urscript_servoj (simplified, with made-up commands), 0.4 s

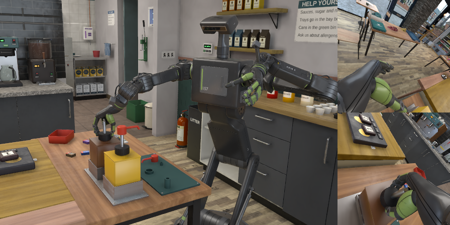R joints 80 11 -73 48 36 -101 100, 657 -200 184, 1 0 -100, 35 -94 0, 48, tips 14 15 124, 24 78 125, 7 77 125, -10 42 57, -22 42 51. L joints 47 83 -21 138 55 -78 141, 457 313 413, 73 -51 -45, -47 -86 21, 96, tips 15 12 123, 21 -106 124, 4 -106 125, -13 -107 122, -28 -104 102. Torso joints 466. Base. Camera 1509 837 613, -76 -61 -24, -63 78 2
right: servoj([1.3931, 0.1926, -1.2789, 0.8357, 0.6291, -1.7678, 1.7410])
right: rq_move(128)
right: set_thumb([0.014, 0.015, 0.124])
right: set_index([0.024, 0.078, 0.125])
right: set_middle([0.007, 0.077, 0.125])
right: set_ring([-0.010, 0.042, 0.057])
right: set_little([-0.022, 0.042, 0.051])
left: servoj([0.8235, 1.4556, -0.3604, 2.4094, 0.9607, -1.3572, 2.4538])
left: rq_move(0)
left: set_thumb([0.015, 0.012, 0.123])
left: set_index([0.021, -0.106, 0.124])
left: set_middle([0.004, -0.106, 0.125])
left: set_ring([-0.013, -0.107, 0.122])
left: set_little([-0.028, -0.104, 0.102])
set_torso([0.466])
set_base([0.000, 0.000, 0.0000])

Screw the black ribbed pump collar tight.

right: servoj([1.4230, 0.0626, -1.2590, 0.5747, 0.6138, -1.7976, 1.8263])
right: rq_move(166)
right: set_thumb([0.020, 0.045, 0.117])
right: set_index([0.022, 0.064, 0.123])
right: set_middle([0.005, 0.062, 0.121])
right: set_ring([-0.010, 0.043, 0.056])
right: set_little([-0.021, 0.041, 0.052])
left: servoj([0.8262, 1.4517, -0.3608, 2.4107, 0.9602, -1.3613, 2.4531])
set_base([0.000, 0.000, 0.0002])
